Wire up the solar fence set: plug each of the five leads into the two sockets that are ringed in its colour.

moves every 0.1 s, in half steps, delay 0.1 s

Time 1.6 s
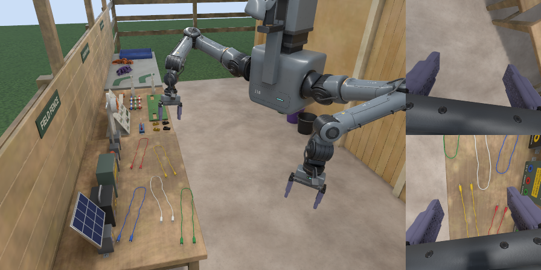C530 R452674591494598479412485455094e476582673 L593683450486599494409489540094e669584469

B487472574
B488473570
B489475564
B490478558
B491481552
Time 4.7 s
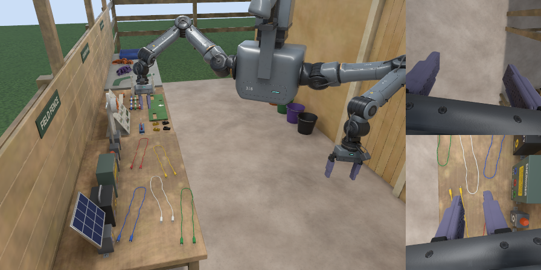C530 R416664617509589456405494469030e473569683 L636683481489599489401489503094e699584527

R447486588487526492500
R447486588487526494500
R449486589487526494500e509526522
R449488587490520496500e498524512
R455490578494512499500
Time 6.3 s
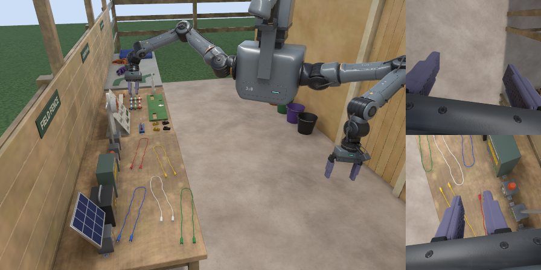C530 R394660653502581441400500497030e472577687 L636684481489599489401489503094e699586527

R500528498e502530500 L500528500e500530500
R500536500e502536500 L500534500e500536500
R500540500e500540500 L500540500e500540500
R500546500e500542500 L500546500e498542498
R500552500e498546502 L500552500e498544498
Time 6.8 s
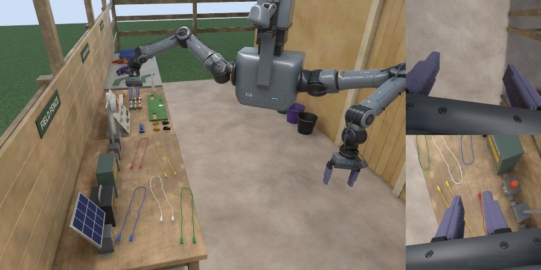C530 R394670653502581441400500497030e472587687 L636694481489599489401489503094e699596527

R500548500e500544502 L500548500e498542498
R500540500e500540500 L500540500e500540500
R500538500e502538500 L500538500e500540500
R500538500e502540500 L500538500e500540500
R500542500e500542500 L500542500e500542500
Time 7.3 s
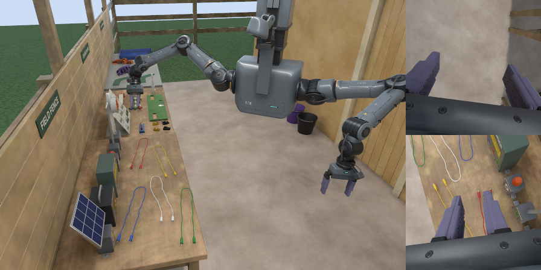C530 R394682653502581441400500497030e472599687 L636707481489599489401489503094e699607527

R500544500e500542500 L500544500e500542500
R500540500e502540500 L500540500e500542500
R500540500e502540500 L500540500e500542500
R500542500e500542502 L500542500e500542500
R500542500e500542502 L500540500e500540500
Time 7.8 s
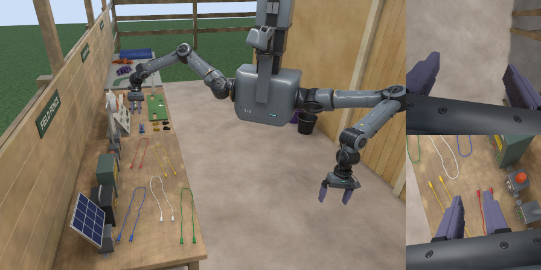C530 R394694653502581441400500497030e472611687 L636718481489599489401489503094e699619526

R500538500e502538500 L500538500e500538500
R500538500e502538500 L500538500e500540500
R500538500e502538500 L500538500e500540500
R500542500e500540500 L500542500e500540500
R500542500e500542500 L500542500e500540500
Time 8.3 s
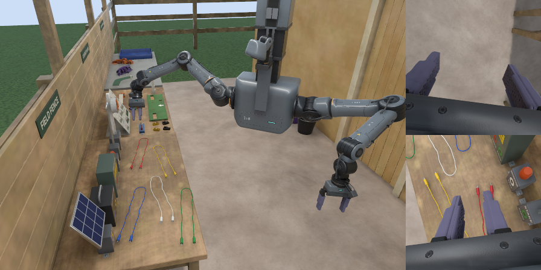C530 R394705653502581441400500497030e472622687 L636729481489599489401489503094e699630526

R500538500e502540500 L500540500e500540500
R500540500e502542500 L500540500e500542500
R500544500e500544500 L500544500e500544500
R500542500e500542500 L500542500e502544500
R500542500e500540500 L500540500e500542500
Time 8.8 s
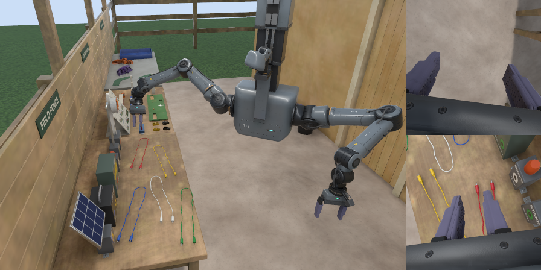C530 R394716653502581441400500497030e472632687 L636740481489599489401489503094e698640526

R500540500e502540500 L500540500e500540500
R500540500e502542500 L500542500e500540500
R500544500e500544500 L500544500e500542500
R500544500e500544500 L500544500e500544500
R500544500e500544500 L500544500e502544500
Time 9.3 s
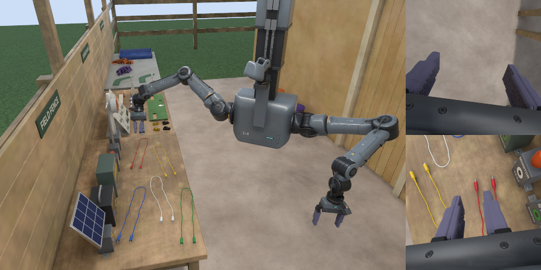C530 R394729653502581441400500497030e472646687 L636753481489599489401489503094e698654526

R500540500e502542500 L500540500e502544500
R500544500e500542500 L500542500e500542500
R500544500e500542500 L500542500e500542500
R500542500e500542500 L500542500e500542500
R500538500500502500500e502540500 L500540500e500542500
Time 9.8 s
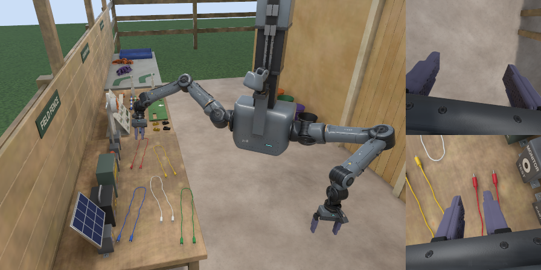C530 R394741653502581441400500497030e472658687 L636765481489599489401489503094e699666527

R500540500e502542500 L500542500e500542500
R500540500e500542500 L500540500e502542500
R500536500e500538500 L500536500e502540502
R500530500e500534498 L500528500e501536504
R500522500e500528498 L500522500e502528502
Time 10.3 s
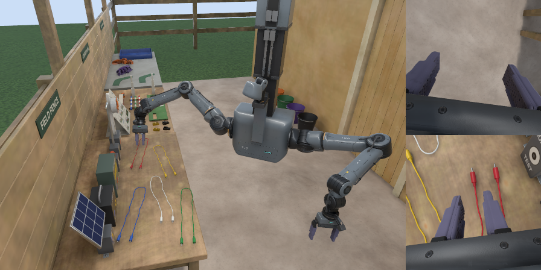C530 R394751653501581441400500498030e472668687 L636776481489599489401489503094e699677527

R500514500e500518500 L500516500e500518500
R498510500e498508500 L500510500e500508500
R500506500e498504500 Le500504500
hold
R500500500
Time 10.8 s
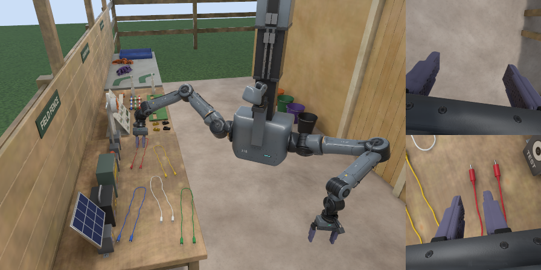C530 R394754653501581441400500498030e472671687 L636778481489599489401489503094e699680527

hold
hold
R489510494500496500500
R478518486500494500500
R465526478500486500500
R456534472502478500500
